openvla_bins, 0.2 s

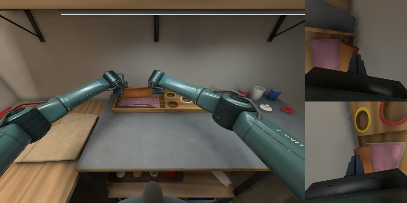R 22 -87 720, 1 5 100, 1 100 -5, 2. L -180 -86 722, -1 4 100, 0 -100 4, 2. Base. Head 0 38. Camera 481, 0 -79 -61

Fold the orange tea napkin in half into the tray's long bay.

128 139 127 123 126 128 0 128 139 126 122 128 130 0 128 128 128 128 128
